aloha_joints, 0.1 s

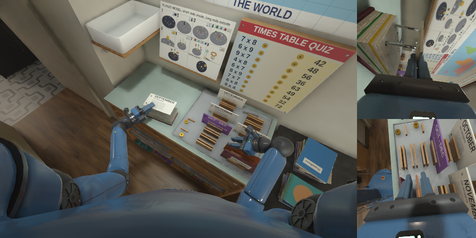R joints 31 -8 120 42 -105 100, 410 -243 124, 35 54 -76, 88 -47 8, 24. L joints 21 8 70 -85 66 -13, 606 204 122, 71 -70 0, 0 0 100, 8. Torso joints 710. Base. Camera 98 6 821, 52 4 -85, 8 -100 0
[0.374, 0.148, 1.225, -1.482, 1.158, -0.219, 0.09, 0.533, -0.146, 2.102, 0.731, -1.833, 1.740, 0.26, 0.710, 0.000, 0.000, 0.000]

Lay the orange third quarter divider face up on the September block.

[0.375, 0.153, 1.197, -1.470, 1.161, -0.245, 0.00, 0.532, -0.127, 2.011, 0.723, -1.831, 1.737, 0.26, 0.710, 0.000, 0.000, 0.000]
